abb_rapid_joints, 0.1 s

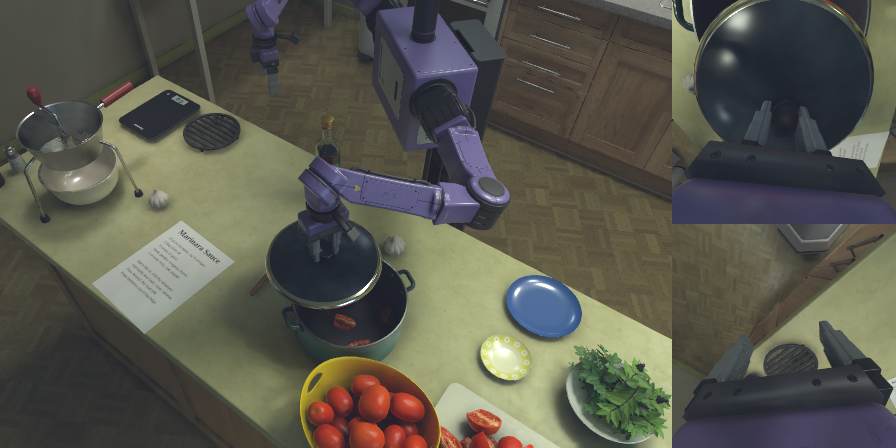R joints 137 52 49 117 -39 -92 72, 440 -213 162, 0 0 -100, -14 99 0, 94. L joints 152 89 44 101 -37 -133 -13, 423 493 195, 0 0 -100, 97 26 0, 35. Torso joints 794. Base. Camera 570 1215 1116, -15 -64 -75, -97 23 1
T_ROB_R: MoveAbsJ [137.1,51.9,49.3,117.5,-38.5,-92.5,72.3], vmax, fine, tool0;
T_ROB_R: g_MoveTo 94.0;
T_ROB_L: MoveAbsJ [152.3,88.9,43.6,101.5,-36.5,-133.1,-13.2], vmax, fine, tool0;
T_ROB_L: g_MoveTo 35.2;
Set_torso [794.3];
Set_base [0.0,0.0,0.0];

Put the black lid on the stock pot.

T_ROB_R: MoveAbsJ [137.1,52.0,49.2,117.7,-38.8,-92.3,72.3], vmax, fine, tool0;
T_ROB_L: MoveAbsJ [151.7,98.2,50.2,98.8,-34.7,-147.0,-15.0], vmax, fine, tool0;
T_ROB_L: g_MoveTo 0.4;
Set_torso [795.7];
